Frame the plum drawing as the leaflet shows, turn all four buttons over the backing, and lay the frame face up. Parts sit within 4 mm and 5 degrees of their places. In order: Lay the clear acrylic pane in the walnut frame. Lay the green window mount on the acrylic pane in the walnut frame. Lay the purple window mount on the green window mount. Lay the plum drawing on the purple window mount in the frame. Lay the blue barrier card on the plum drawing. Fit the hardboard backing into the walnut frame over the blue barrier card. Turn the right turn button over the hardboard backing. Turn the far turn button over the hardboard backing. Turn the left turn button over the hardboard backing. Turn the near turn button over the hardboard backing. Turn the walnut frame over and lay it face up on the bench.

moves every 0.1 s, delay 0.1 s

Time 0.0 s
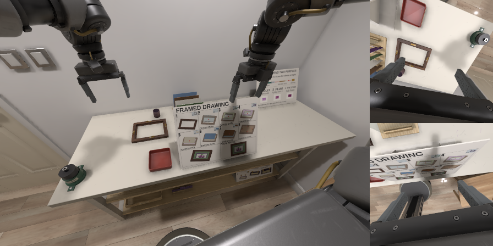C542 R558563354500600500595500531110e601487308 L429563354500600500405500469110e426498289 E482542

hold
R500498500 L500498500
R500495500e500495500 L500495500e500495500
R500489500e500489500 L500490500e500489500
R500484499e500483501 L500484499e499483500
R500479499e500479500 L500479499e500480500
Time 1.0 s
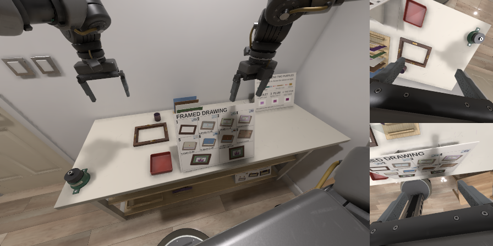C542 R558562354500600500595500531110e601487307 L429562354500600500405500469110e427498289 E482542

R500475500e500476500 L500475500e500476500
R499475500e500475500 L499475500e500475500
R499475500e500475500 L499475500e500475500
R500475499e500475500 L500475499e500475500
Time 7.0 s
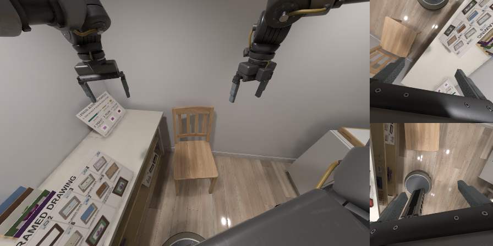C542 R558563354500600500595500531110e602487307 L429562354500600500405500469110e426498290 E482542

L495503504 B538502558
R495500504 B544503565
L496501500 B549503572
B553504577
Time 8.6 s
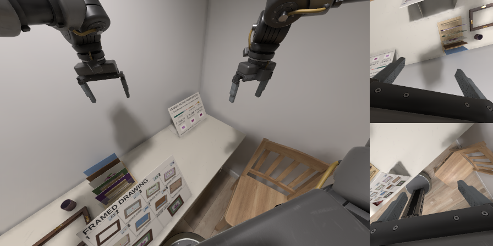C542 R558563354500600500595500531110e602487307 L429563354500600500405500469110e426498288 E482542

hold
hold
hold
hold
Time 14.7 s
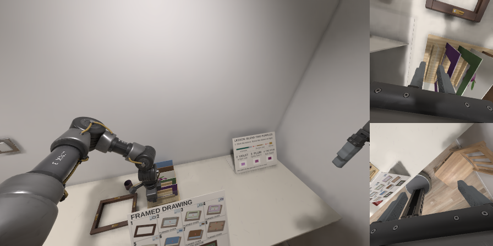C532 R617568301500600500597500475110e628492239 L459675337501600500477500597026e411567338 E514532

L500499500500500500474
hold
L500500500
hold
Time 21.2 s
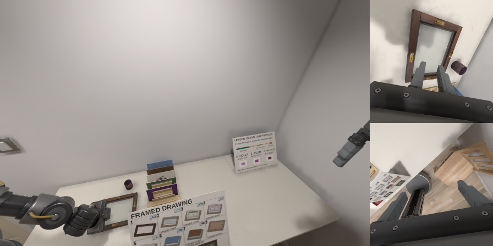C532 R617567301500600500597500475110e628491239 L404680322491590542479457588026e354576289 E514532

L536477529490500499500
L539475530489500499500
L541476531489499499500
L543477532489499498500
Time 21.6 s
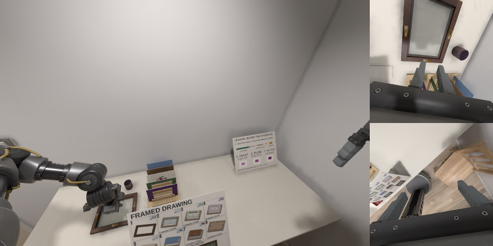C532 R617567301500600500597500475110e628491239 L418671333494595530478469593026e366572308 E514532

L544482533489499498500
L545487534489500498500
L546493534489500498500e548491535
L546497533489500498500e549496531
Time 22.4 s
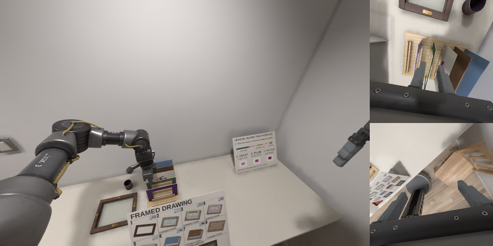C532 R617567301500600500597500475110e628491239 L453664358500600501477499597026e401567335 E514532

hold
L498499499
hold
hold
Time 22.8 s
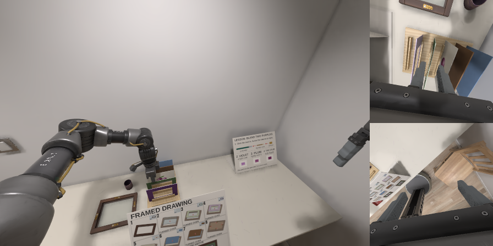C532 R617567301500600500597500475110e628491239 L454664359501600500477500597026e405567336 E514532

L499513501
L499525502500500501500
L498529501
L499521501
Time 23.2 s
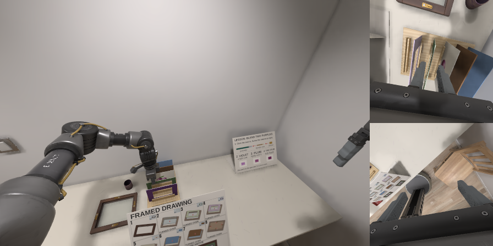C532 R617567301500600500597500475110e627491239 L454670359500600500477500597026e405570336 E514532

L499512500
hold
hold
L500499500500499500474
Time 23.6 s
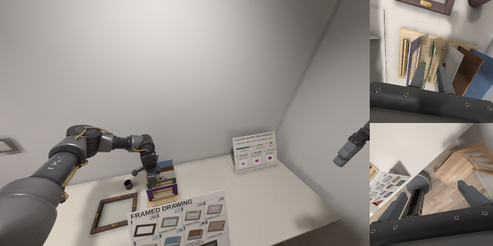C532 R617567301500600500597500475110e628491239 L454675359500600500477500597026e407574336 E514532

hold
L500500500500500500500
hold
L500497499
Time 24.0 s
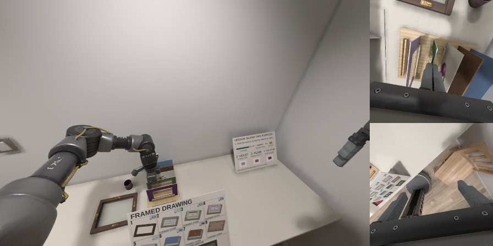C532 R617567301500600500597500475110e628491239 L454674359500600500476500597000e407574336 E514532

L500483500
L497468499
L480469495
L460480490
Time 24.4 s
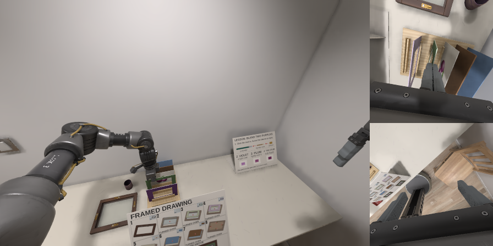C532 R617567301500600500597500475110e628491239 L453667359500600500476500597000e405570336 E514532

L446491486e454488479
L444493485502501500500
L446495481506502501500
L448496477510504501500
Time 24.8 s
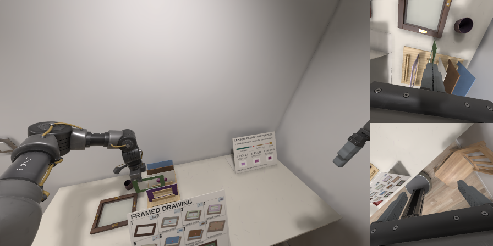C532 R617567301500600500597500475110e628491239 L434663354500600502477498597000e390565329 E514532

L453497473514506502500
L455498471516507502500
L456499470518507502500
L456499470518507502500
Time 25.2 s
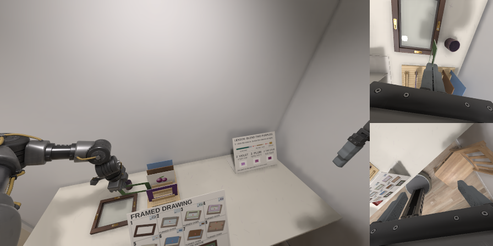C532 R617567301500600500597500475110e628491239 L415662344498598521485479597000e369565312 E514532

L457500470518508502500
L459503471518508501500
L462509474517507501500
L465514476515506501500
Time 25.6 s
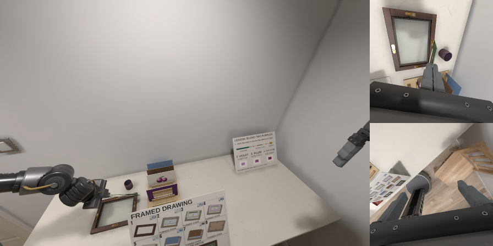C532 R617567301500600500597500475110e628491239 L399663332500590543495457590000e351565285 E514532

L471521482512505502500
L478529488509503501500
L488528494506502501500
L495517498
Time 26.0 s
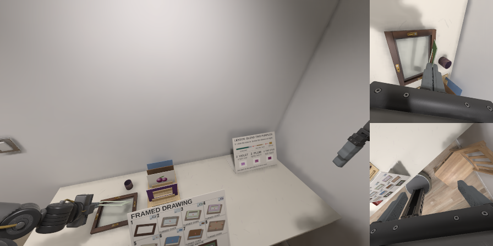C532 R617567301500600500597500475110e628491239 L389671326500583556501444583000e347563273 E514532

L499505500502501500500
hold
hold
L501500499
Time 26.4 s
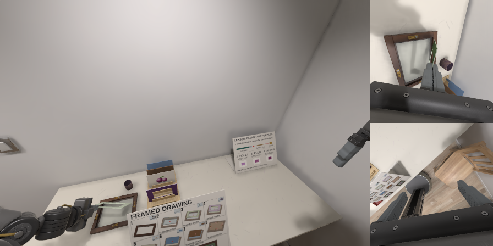C532 R617567301500600500597500475110e628491239 L388674325501582558502442582000e348566275 E514532

hold
hold
L500506501
L499511501500500499500
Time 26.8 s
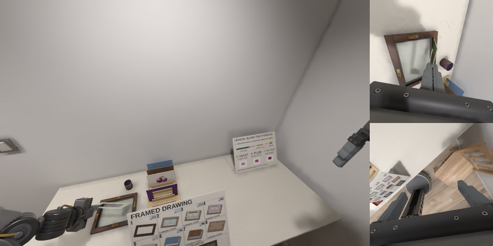C532 R617567301500600500597500475110e628491239 L388674325501582557502443582000e348566275 E514532

L500514501
L500513501500499500500
L503509503499494500500e505512508
L504504506500488500500
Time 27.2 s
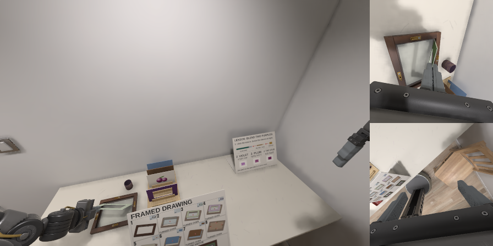C532 R617567301500600500597500475110e628491239 L388679326501582557501443582000e349569279 E514532

L506500508500484500500
L506499509500484500500
L505500509500488500500
L503501507500493500526
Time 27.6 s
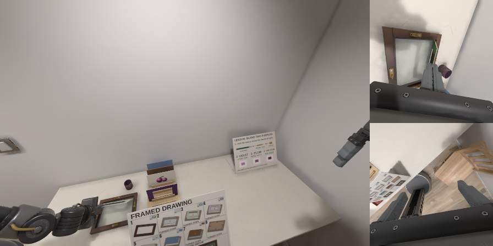C532 R617567301500600500597500475110e628491239 L390680329489582556484443581000e351573283 E514532

hold
L500500501500499500500
hold
hold
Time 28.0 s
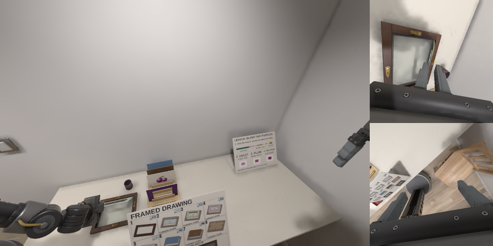C532 R617567301500600500597500475110e628491239 L390680330487582556481443580022e352574285 E514532

hold
L500501498
L502510491
L504520483
L505529479
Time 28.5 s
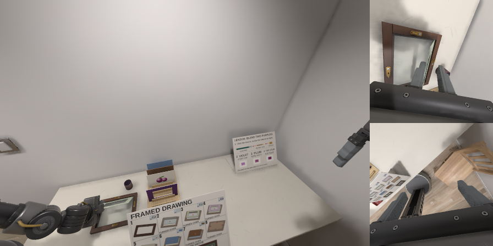C532 R617567301500600500597500475110e628491239 L390681329487582556481443580026e352575285 E514532

L504531482
L503531486
L503527490
L502517491
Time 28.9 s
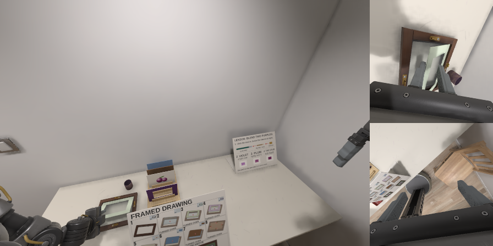C532 R617567301500600500597500475110e628491239 L392692322487582556481443580026e357585288 E514532

L502507489
L502499488
L504494488499500500500e495500491
L505478492495500499500e486479487
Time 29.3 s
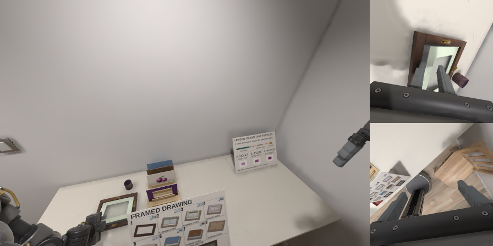C532 R617567301500600500597500475110e628491239 L393697318487582556481443580026e358590288 E514532

L507463498491500498500
L515460506490500497500
L524469511490500497500
L531476515491500498500
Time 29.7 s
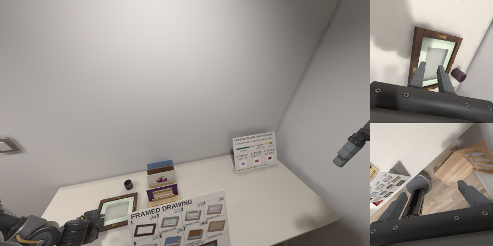C532 R617567301500600500597500475110e628491239 L396686317489587548480451585026e353579284 E514532

L534479519491500498500e517494538
L536479520491500498500e526496550
L537477522490499498500e535495557
L540476523489499499500
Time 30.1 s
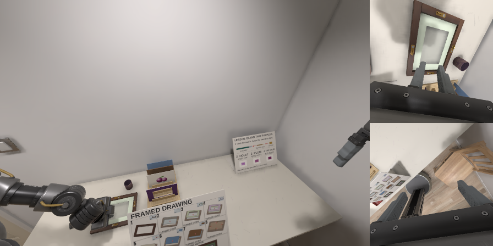C532 R617567301500600500597500475110e628491239 L409677323493592538479461590026e358575296 E514532

L543476525489499499500
L544478525489499499500
L546481526489499498500e547485545
L547486525489500498500
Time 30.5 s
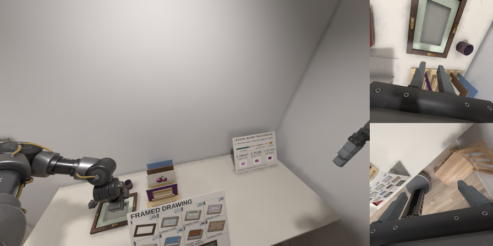C532 R617567301500600500597500475110e628491239 L425668332495597525477474594026e373573315 E514532

L549491526489500498500
L549496525488500498500
L550499526488500497500
L547501524489500497500
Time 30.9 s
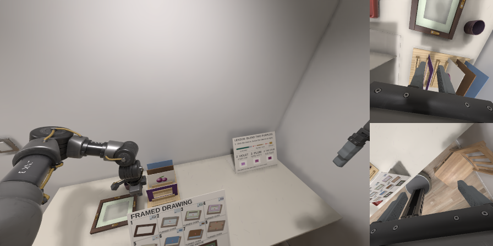C532 R617567301500600500597500475110e628491239 L443665342498599510476489597026e391569329 E514532

L533501516493500498500
L515500507
hold
hold
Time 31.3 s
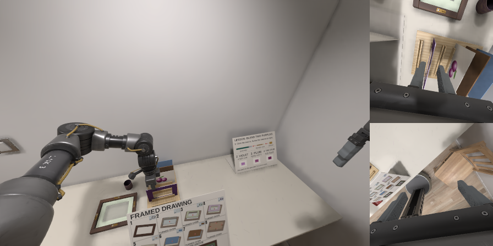C532 R617567301500600500597500475110e627491238 L456665348500600499476501597026e403570335 E514532

hold
hold
L500512500
L500523500
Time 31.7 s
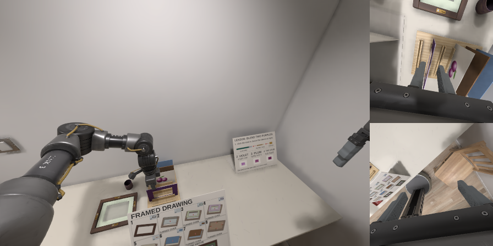C532 R617567301500600500597500475110e628491239 L457665348500600500476500597026e404570335 E514532

L500527499e506514500
L499521500
L500512500
hold
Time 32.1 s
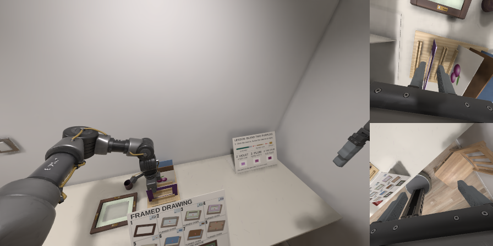C532 R617567301500600500597500475110e628491239 L457673348500600500476500597026e405575335 E514532

hold
L500499500500500500474
hold
hold
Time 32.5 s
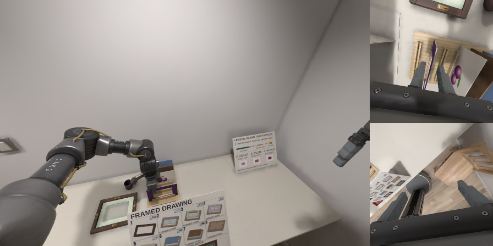C532 R617567301500600500597500475110e628491239 L456675348500600500476500597026e405576335 E514532

hold
hold
hold
L500497500
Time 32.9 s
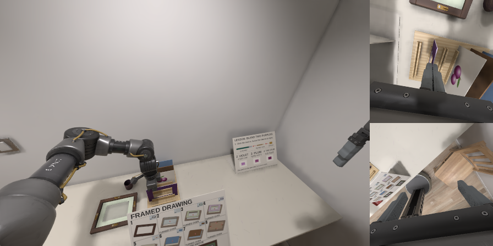C532 R617567301500600500597500475110e628491239 L456674348500600500476500597000e405575335 E514532

L500483500
L497468499501500500500
L483468494505502501500
L466480488509503501500
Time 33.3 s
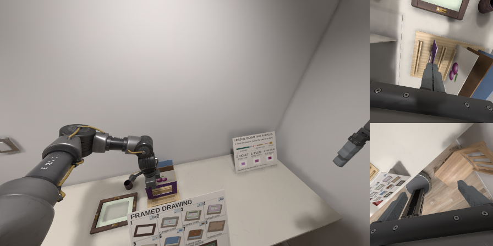C532 R617567301500600500597500475110e628491239 L456667348500600501477499597000e404572335 E514532

L451494483512505501500
L445502482513506501500
L443507481514506502500e446501463
L443507481514506502500
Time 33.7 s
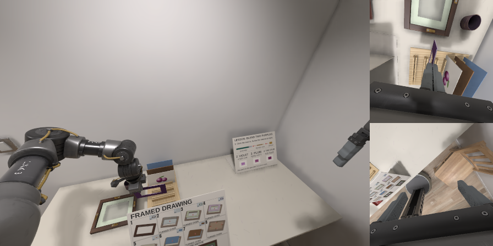C532 R617567301500600500597500475110e628491239 L438664342499599516483484597000e387569327 E514532

L445507481514506502500
L445507481514506501500
L445507480514506501500
L444506480515505501500
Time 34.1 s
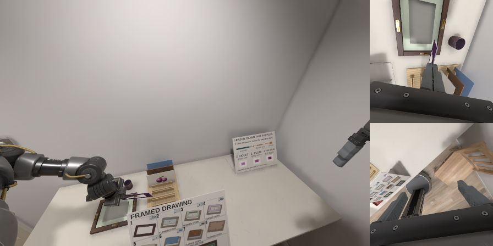C532 R617567301500600500597500475110e628491239 L416667335499594534491466593000e365570307 E514532

L445506481515505501500
L446506483514505502500
L454510487512505502500
L464515490510505501500
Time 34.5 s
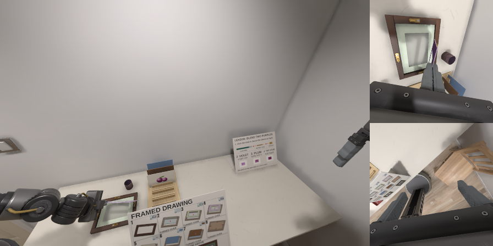C532 R617567301500600500597500475110e628491239 L396670328500586551498449586000e349566280 E514532

L479513495507503500500
hold
L499501501
hold
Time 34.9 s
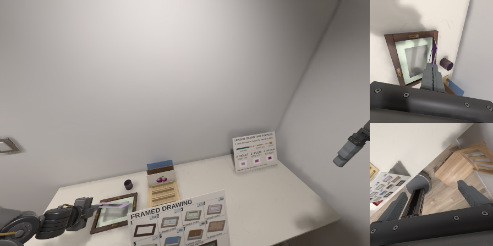C532 R617567301500600500597500475110e628491239 L388674325501582557501443582000e348566275 E514532

hold
L501505500
L500511500501501500500
L500514500
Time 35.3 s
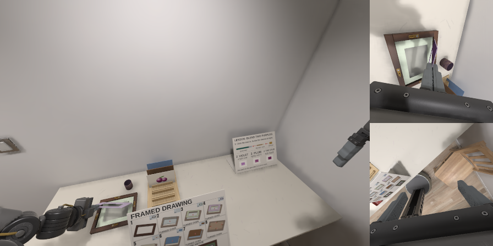C532 R617567301500600500597500475110e628491239 L388675326501582557501443582000e348566275 E514532

L500512502500499500500
L503507504500493500500
L505503506500488500500
L506500508500485500500
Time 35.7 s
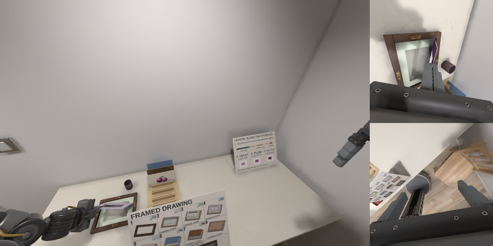C532 R617567301500600500597500475110e628491239 L389679327498582558498442582000e349570279 E514532

L506499509500484500500
L505500509500488500500
L503500506500492500526
L500500504
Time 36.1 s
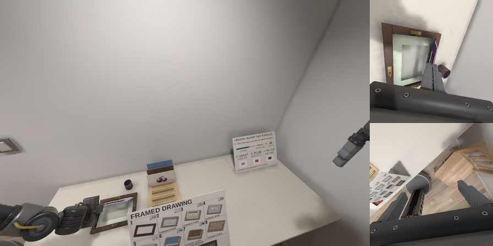C532 R617567301500600500597500475110e628491239 L391679330488582556483442580000e351573283 E514532

hold
hold
hold
hold
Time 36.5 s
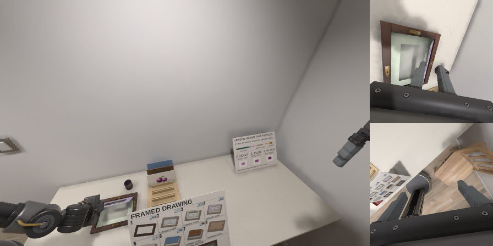C532 R617567301500600500597500475110e628491239 L391679331487582556481442579026e352574284 E514532

L501502498
L503511490
L504521482
L505529479
L504532481
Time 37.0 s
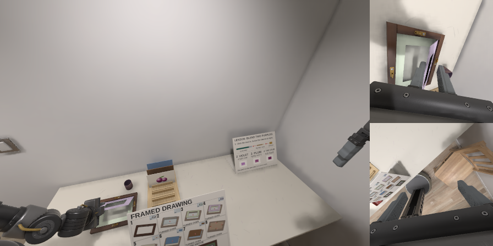C532 R617567301500600500597500475110e628491239 L392683327487582556481442580026e353577285 E514532

L503532486
L502528491
L502517492e506517499
L502507490
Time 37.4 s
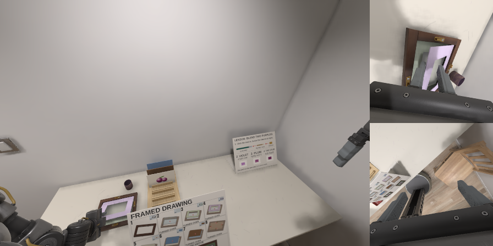C532 R617567301500600500597500475110e628491239 L393695321487582556481442580026e358588288 E514532

L503499487
L504494488499500500500
L505480493495500499500
L505465500491500498500
